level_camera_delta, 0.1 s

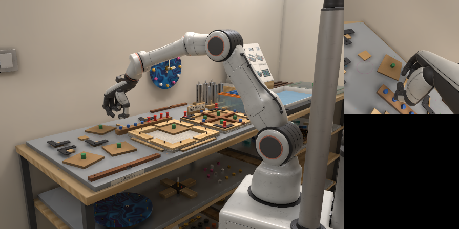R -254 397 1397, 1 100 0, -81 0 59, 14, tips 25 42 155, 24 92 156, 9 62 105, -14 57 94, -30 56 85. Base. Camera 1312, 0 26 96, 100 1 0

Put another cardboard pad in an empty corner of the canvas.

R448516503501499501501t500500500i500500500m500500500r500500500l500500500 B500500500
